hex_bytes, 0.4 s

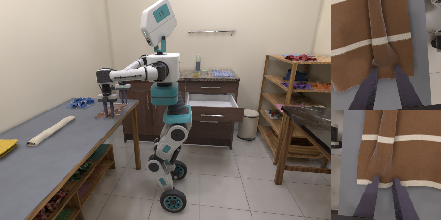R -385 555 1707, -1 100 -1, -99 -1 17, 27. L -433 555 1384, -1 100 0, 99 1 -17, 33. Base. Camera 1351, -1 35 94, 100 2 0

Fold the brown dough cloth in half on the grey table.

8017BD8017F57F7803B977F3862801805800803A28800800800
